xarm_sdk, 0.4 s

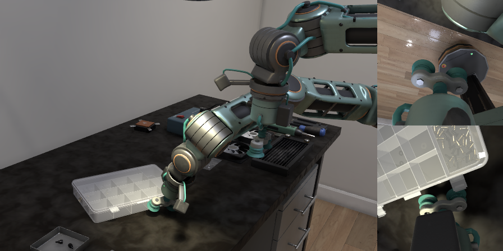R 700 -181 762, 22 -42 -88, -97 -19 -15, 40. L 560 21 996, 0 -2 -100, -65 -76 1, 40. Camera 873 689 1297, -23 -91 -34, -97 22 7
right.set_servo_cartesian([700.2, -181.0, 762.2, -170.1, -26.5, -83.3])
right.set_gripper_position(850)
left.set_servo_cartesian([560.1, 21.1, 996.4, 179.2, -0.7, -40.8])
left.set_gripper_position(850)

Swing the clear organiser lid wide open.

right.set_servo_cartesian([693.2, -184.4, 771.9, -174.1, -31.5, -73.1])
left.set_servo_cartesian([559.8, 21.3, 996.4, 179.2, -0.7, -40.7])
